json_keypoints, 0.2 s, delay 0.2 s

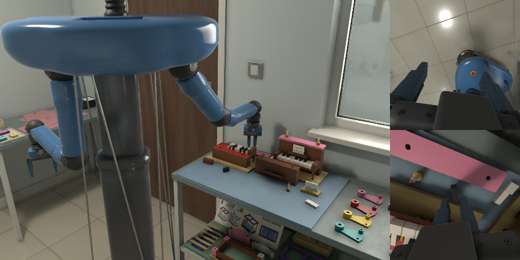R 482 -606 805, 0 1 -100, -21 -98 -1, 20. L 310 440 809, 0 0 -100, 30 -95 0, 94. Base. Camera -1157 -152 1563, 93 -8 -37, -9 -100 -1
{"right": {"points": [482.4, -606.7, 924.8, 486.6, -586.2, 804.9, 478.1, -625.7, 804.7]}, "left": {"points": [310.0, 439.8, 929.3, 326.9, 385.3, 809.3, 293.0, 494.1, 809.2]}, "base": [0.0, 0.0, 0.000]}

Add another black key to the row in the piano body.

{"right": {"points": [482.4, -606.5, 907.1, 486.7, -586.8, 787.1, 478.3, -626.0, 787.1]}, "left": {"points": [310.1, 439.9, 929.2, 327.0, 385.4, 809.2, 293.1, 494.2, 809.1]}, "base": [0.1, 0.2, 0.000]}
